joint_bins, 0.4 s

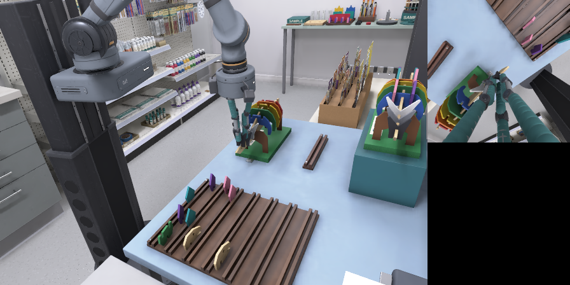R joints 50 -64 43 112 1 28 -168, 504 -21 926, 1 6 -100, -23 -97 -6, 11. Torso joints 853. Base. Camera 696 -759 1342, -31 81 -49, 95 30 -9

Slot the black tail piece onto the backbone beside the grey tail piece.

137 117 132 119 121 134 133 1 128 128 128 128
